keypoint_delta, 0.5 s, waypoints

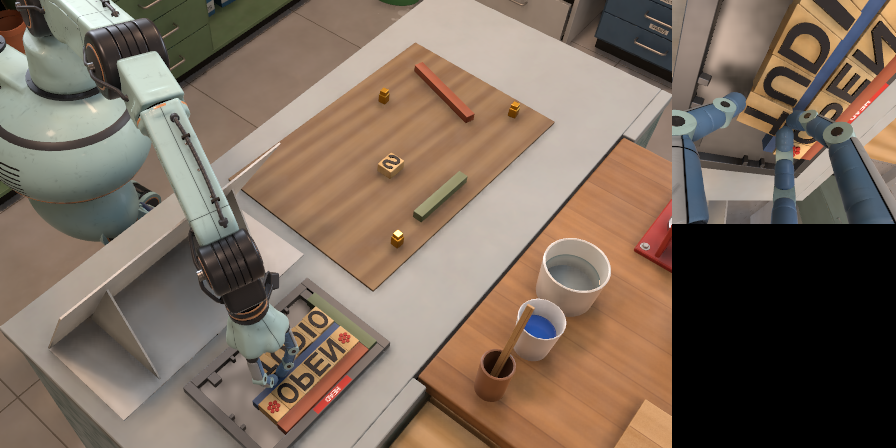R -91 1078 546, 18 97 -15, 72 -23 -65, 30, tips 0 -47 147, 8 6 148, -9 6 147. Base. Camera 1116, 1 79 62, 100 -1 0

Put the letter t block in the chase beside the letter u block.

R500500500487504512515495487t500472497i503498497m501497498 B501500500
